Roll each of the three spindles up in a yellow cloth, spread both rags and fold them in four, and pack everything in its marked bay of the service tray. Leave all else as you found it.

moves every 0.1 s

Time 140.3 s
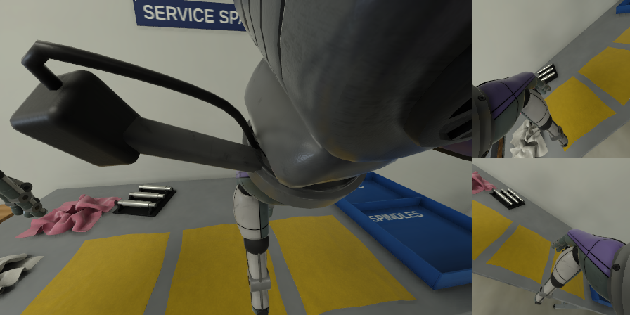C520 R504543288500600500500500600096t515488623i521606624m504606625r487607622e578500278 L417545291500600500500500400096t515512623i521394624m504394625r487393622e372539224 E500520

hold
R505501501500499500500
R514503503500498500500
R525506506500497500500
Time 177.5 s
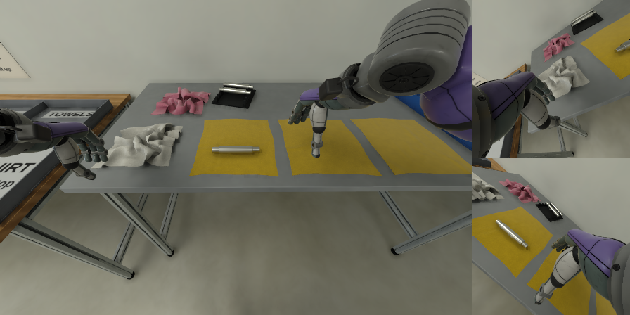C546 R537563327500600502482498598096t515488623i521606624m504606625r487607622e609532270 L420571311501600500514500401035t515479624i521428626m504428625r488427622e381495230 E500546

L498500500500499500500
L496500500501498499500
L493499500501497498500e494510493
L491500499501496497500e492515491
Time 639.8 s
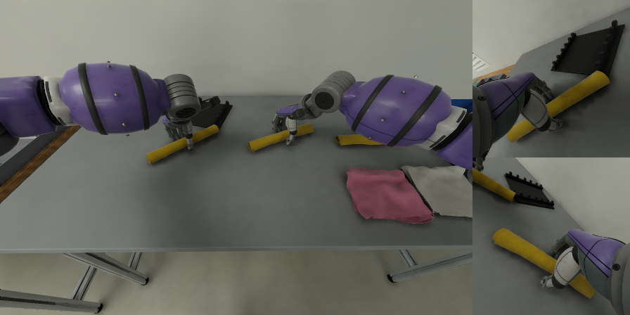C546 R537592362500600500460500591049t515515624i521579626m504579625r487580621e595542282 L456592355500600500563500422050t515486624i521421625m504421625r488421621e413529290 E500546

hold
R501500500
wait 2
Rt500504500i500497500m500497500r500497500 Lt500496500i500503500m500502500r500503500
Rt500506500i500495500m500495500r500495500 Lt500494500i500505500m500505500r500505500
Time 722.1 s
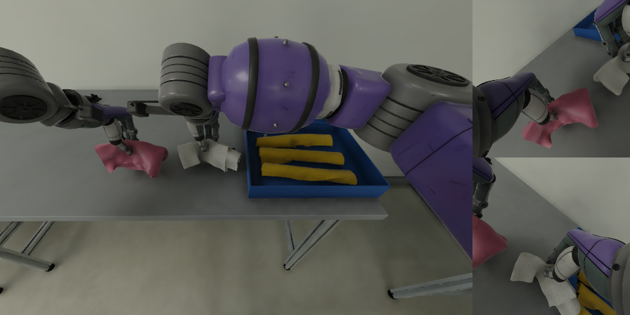C546 R478573331500600502496498600002t514532625i520550625m504550626r487547622e554531300 L433573328500600501494501400002t514468625i521450625m504451626r487452622e377532250 E500546

R500500500 L500500500
hold
hold
hold
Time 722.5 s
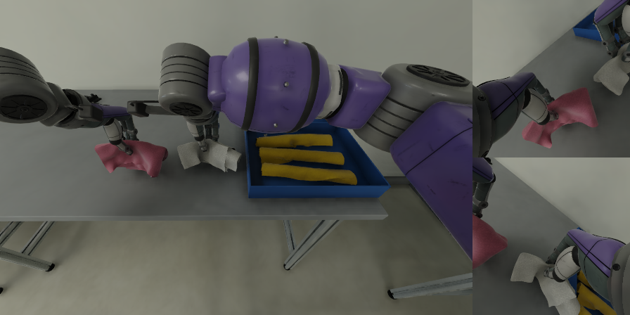C546 R478573331500600502496498600002t514532625i520550625m504550626r487547622e554531300 L433573328500600501494501400002t514468625i521450625m504451626r487452622e377532250 E500546

hold
hold
hold
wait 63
R501497505500499500500e501495500 L499498503
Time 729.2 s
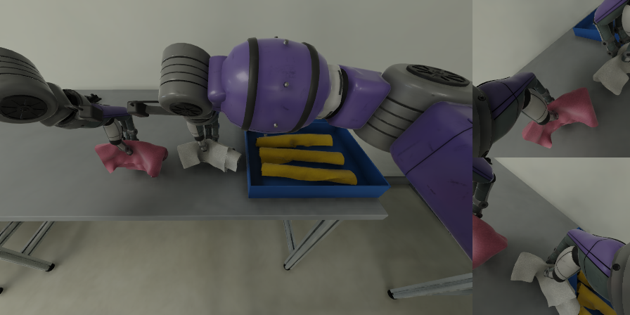C546 R478573331500600502496498600002t514532625i520550625m504550626r487547622e554531300 L433573328500600501494501400002t514468625i521450625m504451626r487452622e377532250 E500546

R501493511e501493500 L497496506
R502488517500498500500e503491499 L495494509
R502485521e503492499 L494492511
R503485524500498500500 L494491513
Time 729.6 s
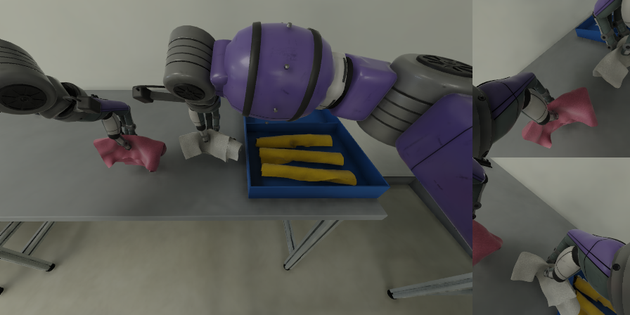C546 R478569338500600502493498600002t514532625i520550625m504550626r487547622e555528300 L431571332500600501494501400002t514468625i521450625m504451626r487452622e378532251 E500546

R503486525500497500500 L494491513
R503487525 L494490513
R503491526500498500500 L493491513
R502496527 L493492512
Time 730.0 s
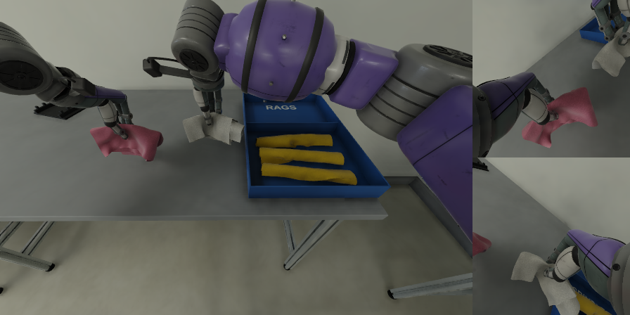C546 R480563349500600501490499599002t515532625i520550625m504550626r487547622e554526300 L428566337500600501494501400002t514468625i521450625m504451626r487452622e379531254 E500546

R502498528501498500500 L494492513
R503500529 L494491513
R503500528501499501500 L494491512
R502500523500499501500e492498500 L495492510
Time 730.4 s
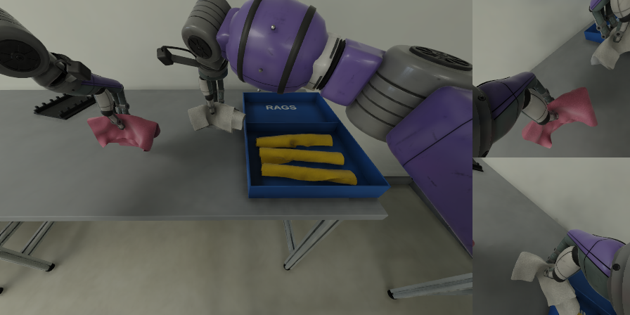C546 R481563361500600501488499599002t515532625i520550625m504550626r487547622e550526300 L425563342500600501494501400002t514468625i521450625m504451626r487452622e381531257 E500546

R502500516500499500500 L496495507
R501499508 L498497504
hold
R500500500501500500500
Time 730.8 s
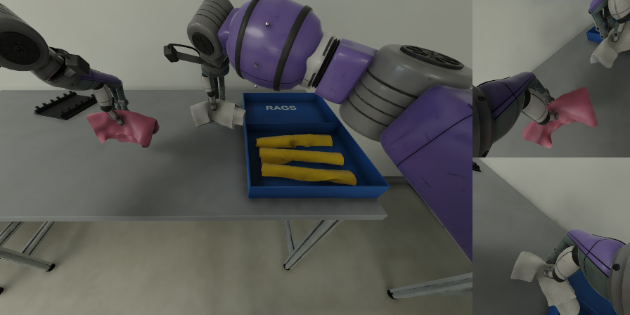C546 R481563365500600501487499599002t515532625i520550625m504550626r487547622e548526300 L424562344500600501494501400002t514468625i521450625m504451626r487452622e381530259 E500546

hold
R500500500
hold
hold
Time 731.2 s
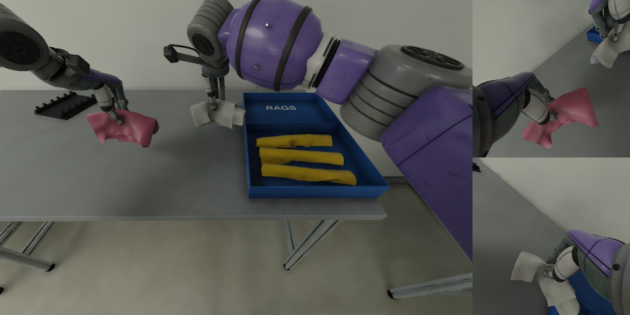C546 R481563365500600502487498599002t515532625i520550625m504550626r487547622e548526300 L424562344500600501494501400002t514468625i521450625m504451626r487452622e381530259 E500546

B501499500
B503495500
B507490500
B511484500
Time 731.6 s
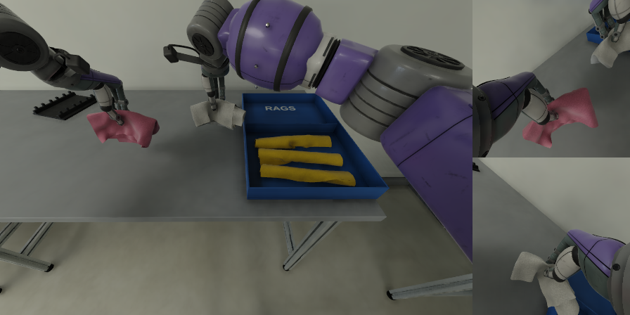C546 R481563365500600502487498599002t515532625i520550625m504550626r487547622e549526300 L424562345500600501494501400002t514468625i521450625m504451626r487452622e382530259 E500546

B514478500
B517474499
B520470499
B522467500
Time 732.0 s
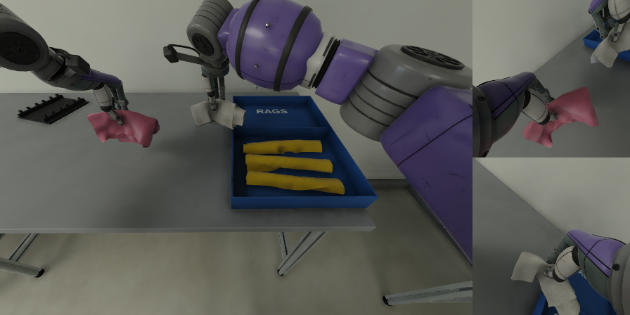C546 R481563365500600502487498599002t515532625i520550625m504550626r487547622e548526300 L424562344500600501494501400002t514468625i521450625m504451626r487452622e382530259 E500546

B524464500
B525463499
B525463499
B524464500
